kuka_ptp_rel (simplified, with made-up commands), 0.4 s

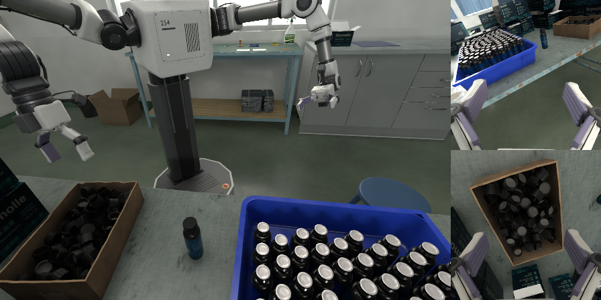R joints 155 62 113 104 45 -106, 470 -488 207, 19 6 -98, 74 65 18, 96. L joints 104 24 81 82 -80 6, 635 230 198, 34 -93 -11, -91 -29 -29, 96. Torso joints 682. Camera 1009 -414 489, -68 47 -56, 59 81 -4

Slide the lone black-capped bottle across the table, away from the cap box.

R: PTP_REL {A1 -11.73, A2 -10.25, A3 -5.19, A4 3.85, A5 -22.70, A6 34.80}
L: PTP_REL {A1 -3.39, A2 -13.71, A3 2.43, A4 13.30, A5 1.45, A6 -2.20}
